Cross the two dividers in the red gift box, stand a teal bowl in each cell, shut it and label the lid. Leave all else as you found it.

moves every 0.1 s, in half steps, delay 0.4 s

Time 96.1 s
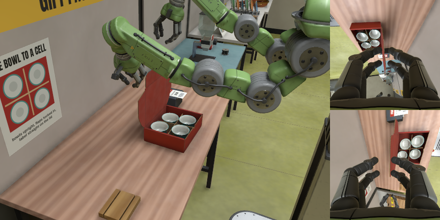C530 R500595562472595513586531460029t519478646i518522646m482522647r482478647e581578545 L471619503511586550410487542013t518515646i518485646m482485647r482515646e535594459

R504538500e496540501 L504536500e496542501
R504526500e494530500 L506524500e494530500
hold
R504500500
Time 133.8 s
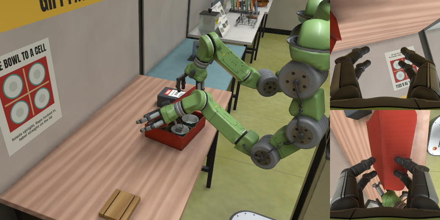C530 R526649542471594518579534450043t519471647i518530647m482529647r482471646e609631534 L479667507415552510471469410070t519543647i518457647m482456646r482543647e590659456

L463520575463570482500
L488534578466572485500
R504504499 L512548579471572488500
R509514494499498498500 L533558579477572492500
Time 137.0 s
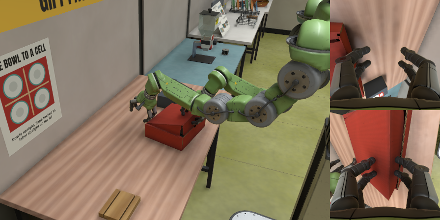C530 R532678538459588525575548454042t519471647i518529647m482530647r482471646e628651534 L473687558468587538421454540068t519543647i518459647m482456646r482543647e553636486

R501502502497500497500t500495500i500503500m500502500r500495501
R504504500490500487500t500491500i500510500m500509500r500491501
R507506497487498479500i500512500m500510500r500492500
R509504494488498481500t500495500i500508500m500508500
R509506494490500485500i500503500r500497500 Li500491500
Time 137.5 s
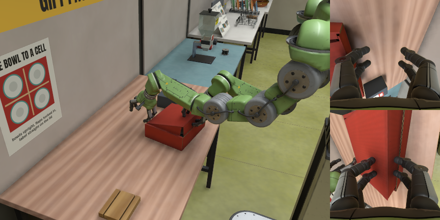C530 R533679538457586527574551455041t519471647i518528647m482528646r482471646e631653534 L473687558468587538421454540069t519543647i518458647m482456646r482543647e553636486

R506508498492500484500t500499500r500499500
R504510499492500484500
R502514499492500484500 Li500493499
R502514499493500488500
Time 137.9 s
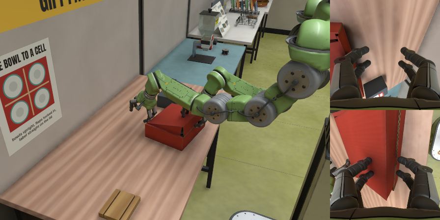C530 R534680537467592520579539452060t519462647i518538647m482537646r482462646e626650534 L473687558468587538421454540071t519543647i518456646m482456646r482543647e553636486

R502510499495500493500t500501500r500501501 Li500494499
hold
Li500494499
hold
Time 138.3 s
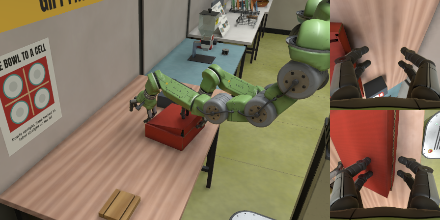C530 R535682537476596514582528450061t519461647i518538647m482538646r482461646e622648535 L473687558468587538421454540072t519543647i518455647m482456646r482543647e553636486

R502508499499500496500r500501501 Li500495499
R502516499496500491500
R502520499493500488500r500502501 Li500495499
R500520500494500490500
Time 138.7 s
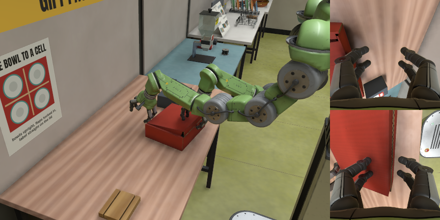C530 R535683536478597512583525450061t519462647i518538647m482538646r482461646e621648535 L473687558468587538421454540071t519543647i518456647m482456646r482543647e553636486

R500516500496500491500
R502514499497500493500r500501500 Li500495499
R502512499498500494500
hold
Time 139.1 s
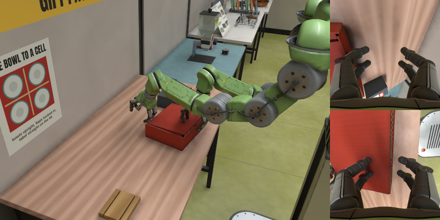C530 R535685536484598509584519449061t519462647i518538647m482538646r482462647e619647535 L473687558469587538421454540070t519543647i518456647m482456646r482543647e553636486

R504508500
hold
hold
R502498499t500502500i500498500m500498500r500503500 L498482494
